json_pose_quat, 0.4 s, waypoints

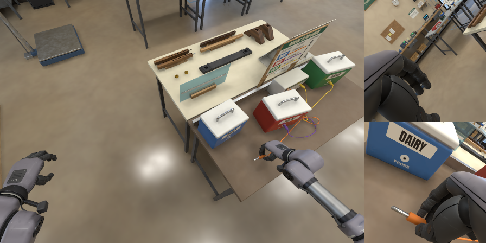R 369 -472 874, -3 5 -100, 100 3 -3, 7, tips 14 36 125, 21 59 126, 5 57 125, -12 43 56, -28 40 51. L 490 394 1075, 38 8 -92, -92 17 -36, 40, tips 15 -19 124, 23 -75 126, 5 -74 125, -13 -75 122, -34 -75 110. Base. Head -15 60. Camera 224 -17 1659, 48 -13 -87, -26 -97 0
{"right": {"position": [0.369, -0.472, 0.874], "rotation": [0.031, -0.695, -0.718, -0.008], "gripper": 0.007, "thumb": [0.014, 0.036, 0.125], "index": [0.021, 0.059, 0.126], "middle": [0.005, 0.057, 0.125], "ring": [-0.012, 0.043, 0.056], "little": [-0.028, 0.040, 0.051]}, "left": {"position": [0.490, 0.394, 1.075], "rotation": [0.173, -0.637, 0.745, -0.094], "gripper": 0.040, "thumb": [0.015, -0.019, 0.124], "index": [0.023, -0.075, 0.126], "middle": [0.005, -0.074, 0.125], "ring": [-0.013, -0.075, 0.122], "little": [-0.034, -0.075, 0.110]}, "base": [0.000, 0.000, 0.000], "head": [-0.261, 1.048]}

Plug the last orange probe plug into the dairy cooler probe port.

{"right": {"position": [0.380, -0.451, 0.873], "rotation": [0.027, -0.797, -0.603, -0.014], "gripper": 0.000, "thumb": [0.017, 0.051, 0.120], "index": [0.021, 0.051, 0.123], "middle": [0.005, 0.051, 0.122], "little": [-0.027, 0.040, 0.051]}, "left": {"index": [0.023, -0.074, 0.126], "ring": [-0.014, -0.074, 0.122]}}
